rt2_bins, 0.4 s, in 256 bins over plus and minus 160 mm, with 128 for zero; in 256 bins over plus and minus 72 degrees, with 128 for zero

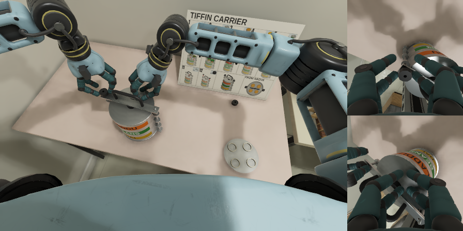R 406 112 175, -12 51 -85, 20 -83 -52, 4, tips 19 -10 131, 19 10 131, -19 10 131, -19 -10 132. L 414 231 194, 0 0 -100, 26 -97 0, 31, tips 19 24 131, 19 -23 131, -19 -21 130, -19 21 130. Base. Head 0 63. Camera 116 1 576, 45 0 -89, 0 -100 0

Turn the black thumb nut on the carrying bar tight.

0 128 128 128 128 128 128 227 128 128 128 128 127 128 128 128 128 128 128 128 120 137 128 128 128 210 180 128 128 128 128 128 128 128 126 129 128 130 128 128 128 128 128 128
